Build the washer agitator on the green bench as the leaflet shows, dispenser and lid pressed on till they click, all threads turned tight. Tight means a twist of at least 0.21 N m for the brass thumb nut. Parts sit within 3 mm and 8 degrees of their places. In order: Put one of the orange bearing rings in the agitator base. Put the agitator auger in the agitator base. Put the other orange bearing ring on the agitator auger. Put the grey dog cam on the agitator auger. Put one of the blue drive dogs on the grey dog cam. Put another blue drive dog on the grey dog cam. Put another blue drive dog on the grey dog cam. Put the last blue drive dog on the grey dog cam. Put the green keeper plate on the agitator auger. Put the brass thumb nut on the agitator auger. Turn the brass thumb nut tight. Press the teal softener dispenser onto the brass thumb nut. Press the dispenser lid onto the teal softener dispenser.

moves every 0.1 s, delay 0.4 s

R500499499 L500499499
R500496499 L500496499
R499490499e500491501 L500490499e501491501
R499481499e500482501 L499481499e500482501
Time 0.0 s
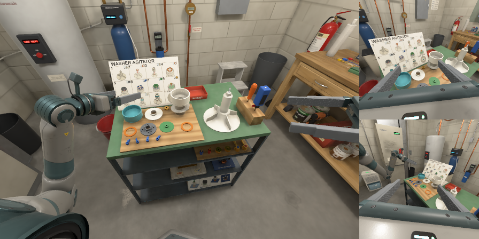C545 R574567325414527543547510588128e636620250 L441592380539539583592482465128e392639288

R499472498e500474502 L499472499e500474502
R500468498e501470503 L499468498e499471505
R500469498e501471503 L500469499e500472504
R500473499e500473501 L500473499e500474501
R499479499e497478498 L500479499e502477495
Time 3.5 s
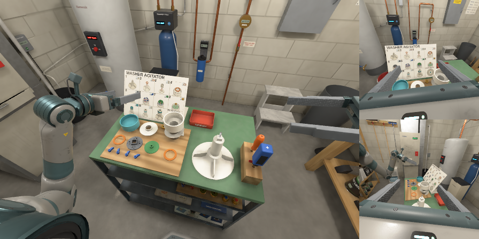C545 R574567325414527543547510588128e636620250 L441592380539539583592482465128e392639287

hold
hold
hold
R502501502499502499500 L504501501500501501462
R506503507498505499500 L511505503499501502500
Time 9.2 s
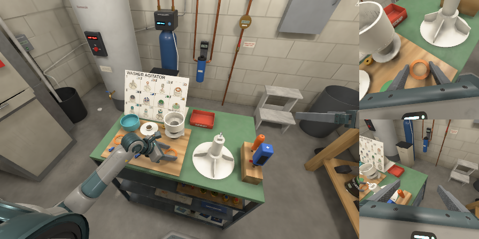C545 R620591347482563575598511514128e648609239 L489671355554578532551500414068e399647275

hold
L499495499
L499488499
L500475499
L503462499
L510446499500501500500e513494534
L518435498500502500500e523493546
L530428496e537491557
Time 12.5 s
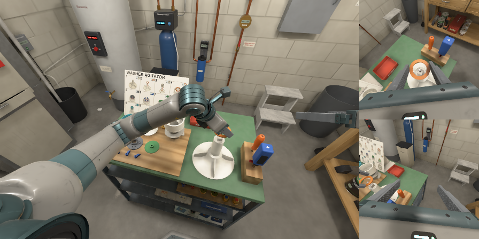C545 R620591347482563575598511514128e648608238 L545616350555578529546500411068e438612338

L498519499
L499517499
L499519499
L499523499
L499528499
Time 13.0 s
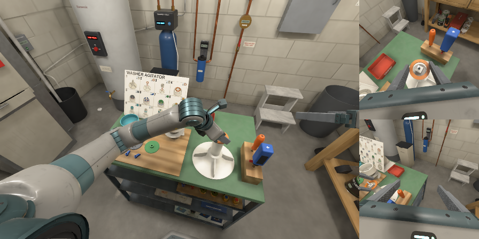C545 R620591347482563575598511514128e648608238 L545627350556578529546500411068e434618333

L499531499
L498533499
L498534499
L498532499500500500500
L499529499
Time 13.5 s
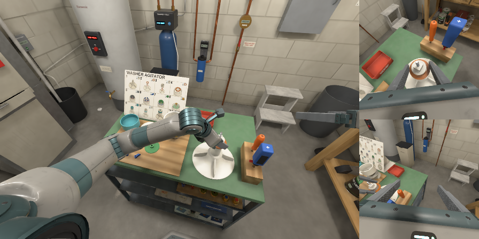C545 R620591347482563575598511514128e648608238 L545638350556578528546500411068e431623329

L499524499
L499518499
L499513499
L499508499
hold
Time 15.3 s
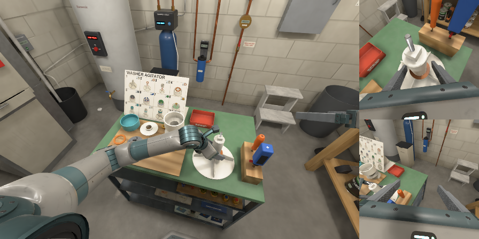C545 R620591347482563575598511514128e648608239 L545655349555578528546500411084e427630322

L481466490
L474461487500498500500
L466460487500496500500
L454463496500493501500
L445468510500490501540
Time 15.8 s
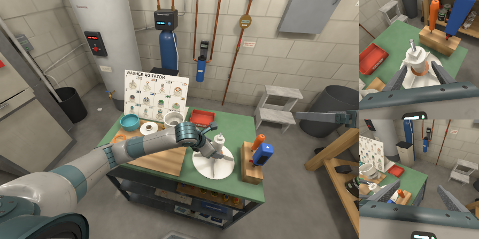C545 R620591347482563575598511514128e648608239 L540646347556578529546500411084e425627324

L438475526500487501540
L436481539500484500540
L437487549500483500514
L441492554501482499500
L445497557501483499500
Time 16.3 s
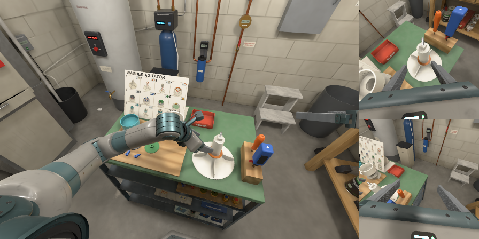C545 R620591347482563575598511515128e648608239 L521631348552578535555501417114e412621326

L451501557502485498500
L460504552502489499500
L470507543502492499500
L482507531501494499500e492495497
L492507519
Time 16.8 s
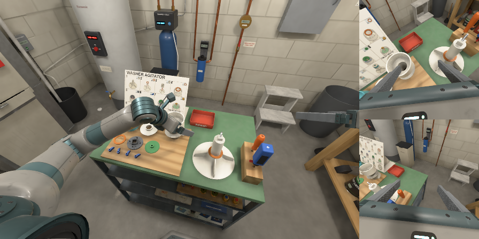C545 R620591347482563575598511515128e648608238 L496629371543577547574500433128e394614322

L497504510501498500500
R499499498
hold
hold
hold
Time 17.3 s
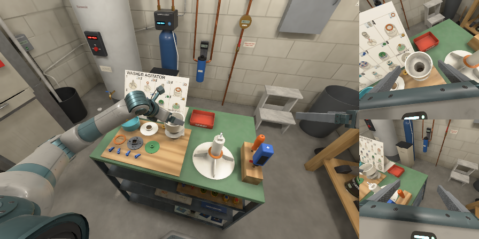C545 R620591347482563575598511514128e648609238 L489632384539576551579499439128e389613320

L501503500
L502507502
L504516505
L506522508
L507525509
L507524509
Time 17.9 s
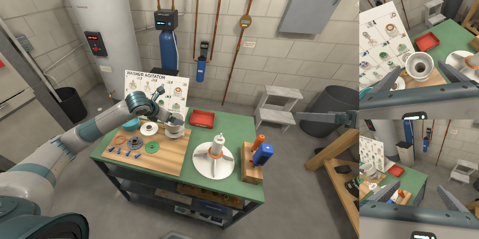C545 R620591347482563575598511514128e648609238 L489633385539576552580500440128e390613320

L505520507
L504516505
L502510503
L501506501
L500503501
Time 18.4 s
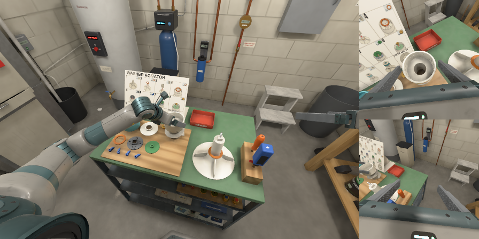C545 R620591347482563575598511514128e648609238 L492643388539576551580500439128e393617318

L500501500
hold
hold
L499499499500500500460
L499499499500500500460
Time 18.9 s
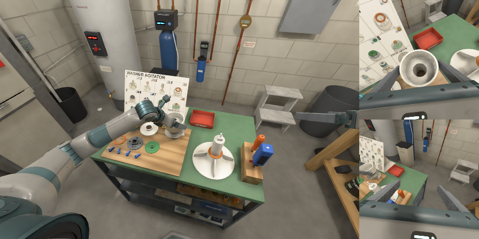C545 R620591347482563575598511514128e648609238 L493647390539576552580500440128e394619318

L499499499500500500460
L499499499500500500490
L499499499500500500490
L499499499500500500490
hold
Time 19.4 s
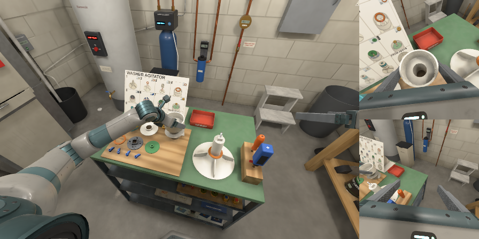C545 R620591347482563575598511514128e648609238 L493647390539576552580500439111e394619318

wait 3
L499495499
L499489499
L500476499500501500500
L502464497500502500500
L507449493500504500500
L514438488500507500500
L523432482500509500500
L530431475500511500500
L538433469500512500500
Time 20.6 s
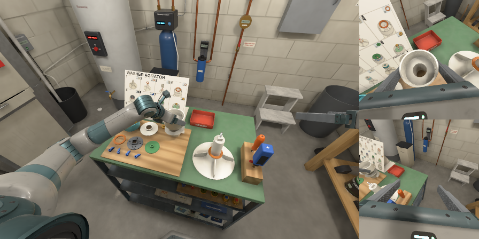C545 R620591347482563575598511514128e648609238 L494636389540577550578500438111e394615322

L543437465500513500500
L548442461500514500500
L551447459500514500500
L555452457500514499500
L556458455500513499500e557473524
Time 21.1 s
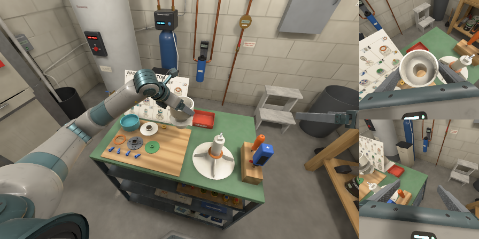C545 R620591346482563575598511514128e648609238 L507608379547577543568500426111e406603336

L556466455501511499500e548467522
L553474457501510499500e545470517
L545486463501508498500
L535497470
L521505481500503499500
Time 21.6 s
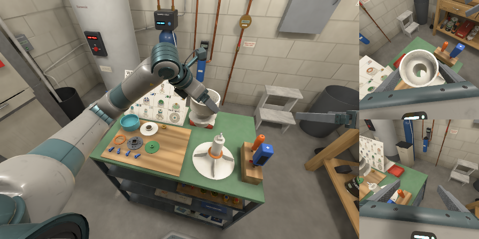C545 R620591346482563575598511514128e648608238 L530589361554577533552500415111e429590348

L510507489
L502505496
hold
hold
hold
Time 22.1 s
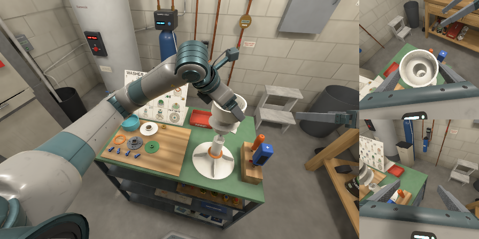C545 R619591346482563575598511514128e648608238 L545588350557576530546500411111e441586350

L499500498
L499503498
L498510498
L498516499
L498522499
L498525499
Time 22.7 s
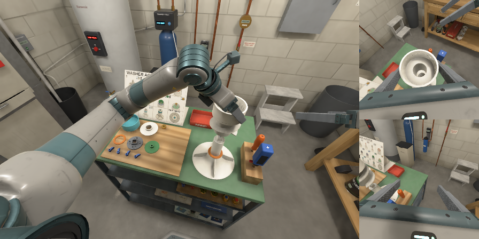C545 R620591346482563575598511514128e648608238 L545589350557576529545500411111e441588350

L498523499
L498520498
L498516499
L498514498
L499516499
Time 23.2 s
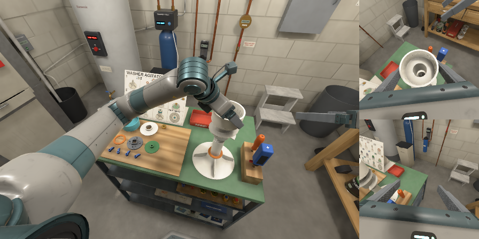C545 R620591346482563575598511514128e648608238 L545598350558576529546500411111e438594347

L498520499
L498526499
L498530499
L498534498
L498534499
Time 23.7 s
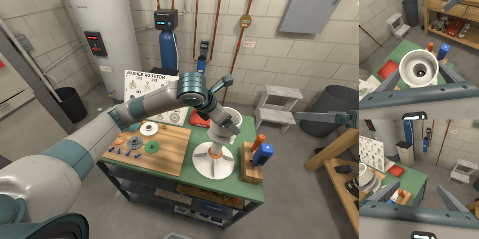C545 R620591346482563575598511514128e648608238 L545606350557576529545500411111e436600345

L498532499
L498528499
L498522498
L498516498
L499511498
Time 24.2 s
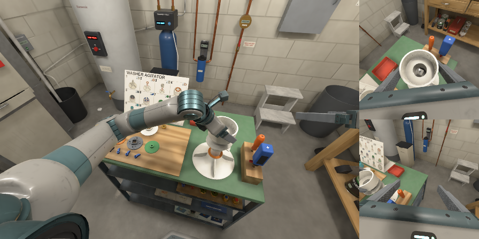C545 R620591346482563575598511514128e648608238 L545620350558576529545500411111e432609339

L499507499
L498502499
hold
hold
hold
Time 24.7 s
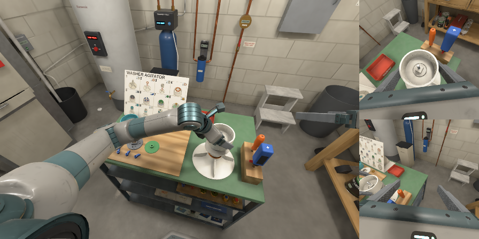C545 R620591346482563575598511514128e648608238 L545629350558576530546500411111e430613336

hold
hold
L498498498
hold
hold
L498499498500501500517
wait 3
L499499500
hold
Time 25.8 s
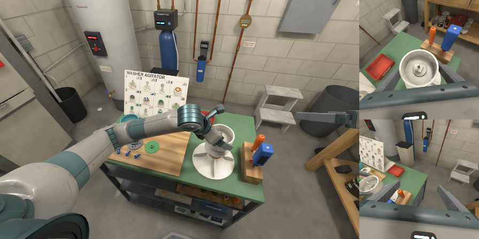C545 R620591346482563575598511514128e648608238 L545630349558576529545500411128e429613336

hold
hold
L497496498
L496492498
L493485496
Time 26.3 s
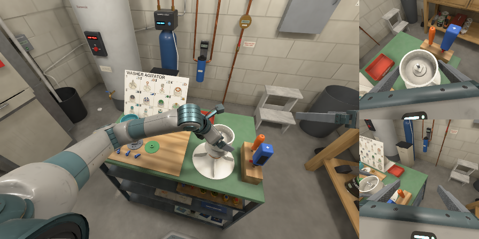C545 R620591347482563575598511514128e648608238 L545630350558576529545500411128e429613336

L490479495
L486471493
L481465492500499500500
L470468495498497500500
L457476501495495501500
L443489508491492501500
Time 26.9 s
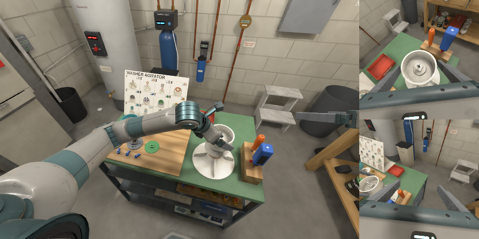C545 R620591347482563575598511514128e648608238 L543624348558576529545500411128e428610338

L433498513489489502460
L426507517486485503500
L422511518484482504500
L421513519483479504500
L420515519482477505500e440485476
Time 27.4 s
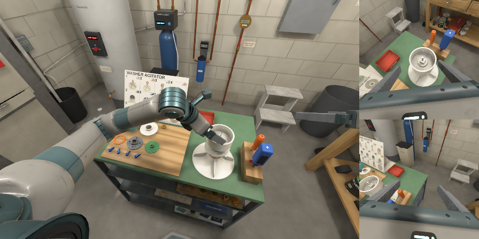C545 R620591347482563575598511515128e648608238 L527614349555578528551495414128e414605338

L420517519482475506500
L420519519482474507500
L421520519483473507500
L421521519484472508500
L421523519485471509500
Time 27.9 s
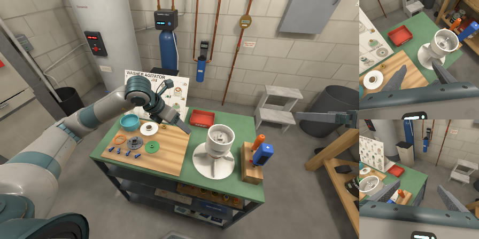C545 R620591347482563575598511515128e648608238 L493620357544587522574479436088e387600328

L422524518486471509500
L423527518487471509500
L424529518489471510500
L425532519490473510500
L428535518492474510500
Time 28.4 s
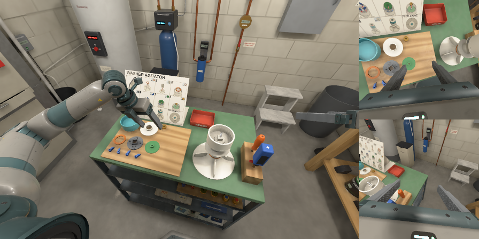C545 R620591347482563575598511515128e648609238 L459629365526596513595477478088e370593317

L433540517494477509500
L439544514495479509500
L452545511496484507500
L466542507498488506500
L481534504499492504500
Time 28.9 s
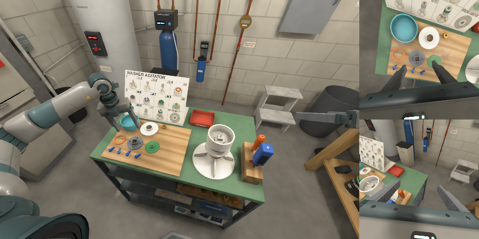C545 R620591347482563575598511515128e648609238 L427643373510599504597489521088e362590309

L491524502500495503500
L497512500
L500505499
hold
hold
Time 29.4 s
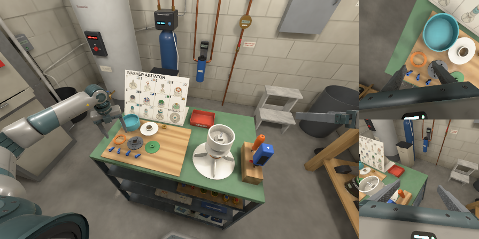C545 R620591347482563575598511514128e648609238 L410661378501600500591499542088e362593307

hold
hold
L500499499
L501499499
hold
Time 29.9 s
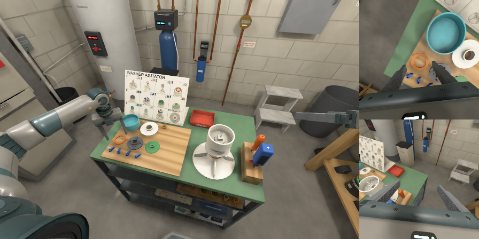C545 R620591347482563575598511514128e648609238 L410663378500600500590500543088e362594307

hold
L501502500
L501506501
L501512501
L501517501
R500499499 L500519501
L500518500
L500513500
L500508499
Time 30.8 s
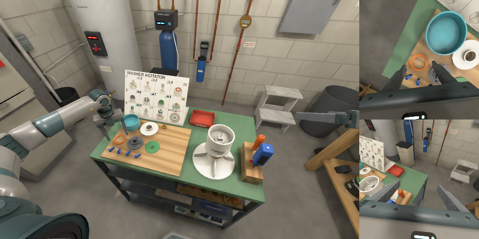C545 R620591347482563575598511514128e648609238 L410667378500600500590500543088e363596307

L500503499
hold
hold
L500499499500500500460
L500499499500500500460
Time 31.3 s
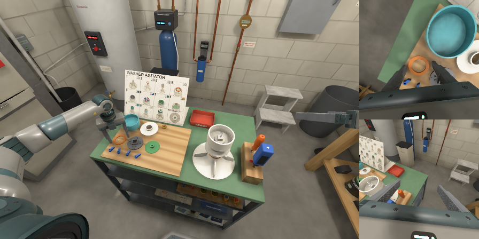C545 R620591347482563575598511514128e648608238 L410673379500600500590500543088e365598307

L500499499500500500460
L500499499500500500490
L500499499500500500490
L500499499500500500490
hold
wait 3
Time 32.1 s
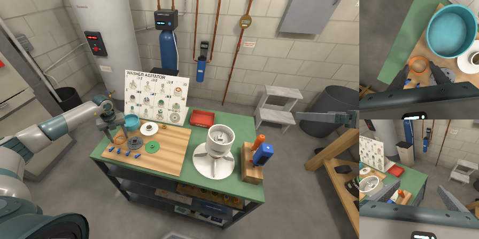C545 R620591347482563575598511514128e648608238 L410673379500600500590500543070e365598307

L500495499
L501489499
L503477498501501500500
L509467497500502500500
L522457494500505500500
L536452491500507500500
L550451487500510500500
L560453485499512500500
L566456484499514500500e528489536
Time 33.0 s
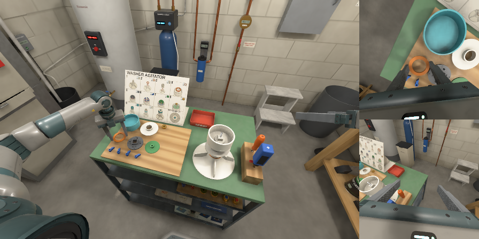C545 R620591347482563575598511514128e649608238 L414663378500600500591500540070e364595308

L569459483499515500500e530479541
L571462482499516500500e531468544
L572465481499517499500e535467544
L573467481499517499500e541466544
L573468481499518499500e547465543
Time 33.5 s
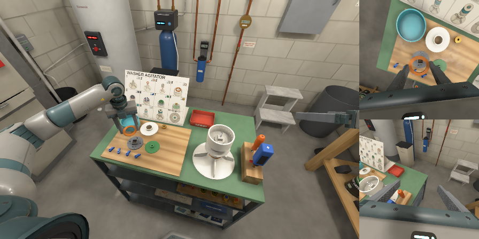C545 R620591347482563575598511514128e648609238 L439643372499600501597501523070e373591321

L574470481499518499500e553466541
L574471481500518499500e558467538
L575473481500518499500e564468535
L575474481500517499500e567467531
L575475481500517500500e570473526
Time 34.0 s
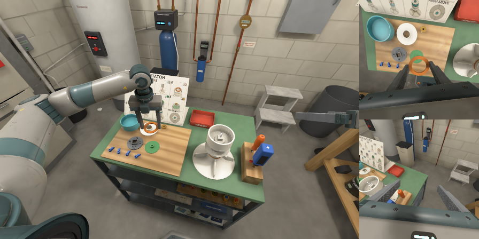C545 R620591347482563575598511514128e648609238 L470629365499600500600501497070e391577340

L575477481500516499500
L576479480500516499500e574482515
L576481480500514499500e576474510
Re499501503 L574484481500513499500e574475506
L569489482500511499500
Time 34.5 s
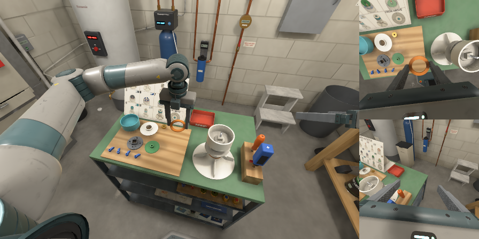C545 R620591346482563575598511514128e648608238 L503618357499600500596501472070e420564353

L558496485500509499500
L547500489500506499500
L530504492501504499500
L516507495
hold
